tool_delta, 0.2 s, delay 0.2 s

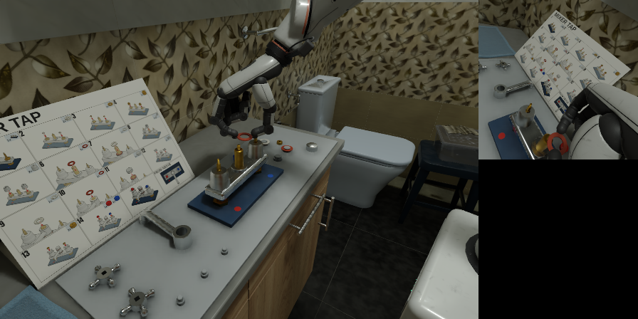R 2 300 597, -1 99 -13, -100 0 4, 18, tips 23 36 155, 25 86 157, 9 63 92, -14 60 82, -31 58 74. Base. Camera 453, -1 52 86, 100 2 0

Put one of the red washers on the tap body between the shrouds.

R513510507500501493485t500503499i501497498m500500501r500500500l500500500 B500500500
